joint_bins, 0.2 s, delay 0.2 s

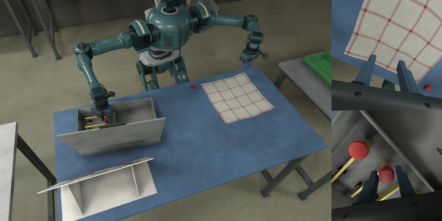R joints 94 97 -100 94 -91 84 -135, 331 -572 63, 0 0 -100, 74 67 0, 34. L joints 85 55 -71 101 -90 105 50, 460 279 168, 1 0 -100, 7 -100 0, 41. Torso joints 352. Base. Camera 1137 -694 1075, -54 33 -77, 51 86 2

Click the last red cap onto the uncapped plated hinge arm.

129 128 131 129 128 133 128 95 128 128 128 128 128 128 128 96 128 128 128 128
